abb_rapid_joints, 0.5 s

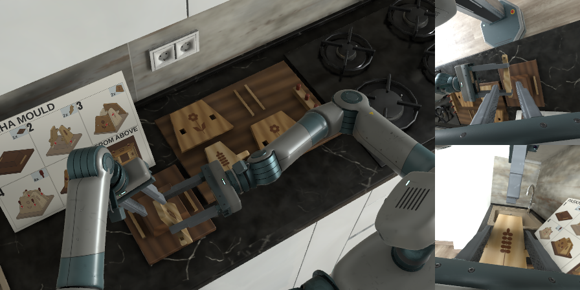R joints 76 4 -81 113 -148 30 -133, 456 343 180, 10 99 -14, 99 -10 0, 76. L joints -20 116 40 105 138 -90 26, 458 379 260, -4 -38 -92, 9 92 -38, 40. Torso joints 639. Base. Camera -123 567 1430, 46 -29 -84, -51 -86 1
T_ROB_R: MoveAbsJ [75.8,4.2,-80.6,112.8,-148.0,30.2,-133.4], vmax, fine, tool0;
T_ROB_R: g_MoveTo 75.8;
T_ROB_L: MoveAbsJ [-20.4,115.6,40.1,104.9,138.2,-89.6,26.2], vmax, fine, tool0;
T_ROB_L: g_MoveTo 39.7;
Set_torso [639.3];
Set_base [0.0,0.0,0.0];

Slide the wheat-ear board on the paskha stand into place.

T_ROB_R: g_MoveTo 65.8;
T_ROB_L: MoveAbsJ [-22.2,115.3,38.9,109.4,135.8,-84.8,27.8], vmax, fine, tool0;
T_ROB_L: g_MoveTo 31.7;
Set_base [0.1,0.1,0.0];
